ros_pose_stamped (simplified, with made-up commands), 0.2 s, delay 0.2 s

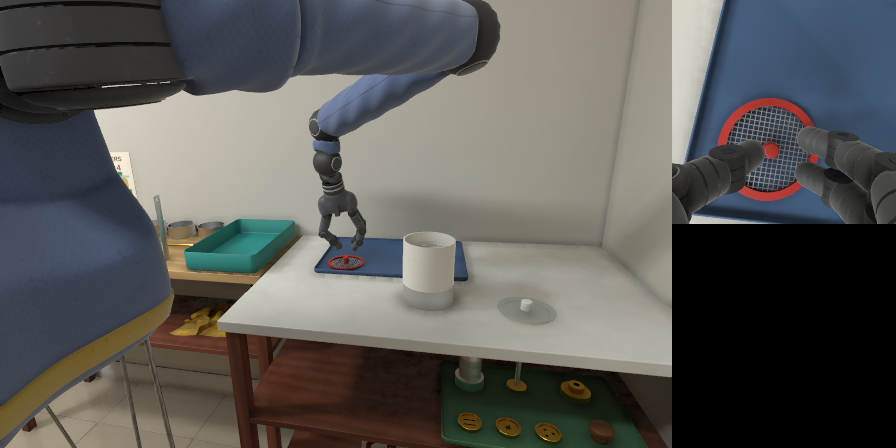R 864 -82 72, 31 -4 -95, 35 -92 15, 25, tips 0 -27 176, 15 20 178, -15 20 178. Base. Camera -153 -566 461, 86 44 -28, 44 -90 -4
pose: {position: {x: 0.8639, y: -0.0817, z: 0.0721}, orientation: {x: 0.969, y: 0.189, z: 0.149, w: 0.050}}
gripper: {position: 0.0250}
thumb: {thumb_x: 0.0000, thumb_y: -0.0273, thumb_z: 0.1760}
index: {index_x: 0.0152, index_y: 0.0199, index_z: 0.1776}
middle: {middle_x: -0.0152, middle_y: 0.0205, middle_z: 0.1778}
base: {forward: 0.0000, left: 0.0000, turn_left: 0.000}

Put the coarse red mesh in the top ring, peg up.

pose: {position: {x: 0.8648, y: -0.0778, z: 0.0673}, orientation: {x: 0.968, y: 0.196, z: 0.150, w: 0.048}}
gripper: {position: 0.0222}
thumb: {thumb_x: 0.0000, thumb_y: -0.0244, thumb_z: 0.1758}
index: {index_x: 0.0152, index_y: 0.0191, index_z: 0.1774}
middle: {middle_x: -0.0152, middle_y: 0.0186, middle_z: 0.1776}
base: {forward: 0.0000, left: 0.0000, turn_left: 0.001}
